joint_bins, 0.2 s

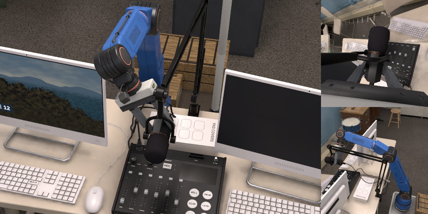R joints -1 19 59 34 97 7, 983 89 309, 5 56 -83, 0 -83 -56, 61. Camera 2174 277 1470, -74 -12 -66, -18 98 2

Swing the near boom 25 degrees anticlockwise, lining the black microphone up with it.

118 127 129 125 117 144 101
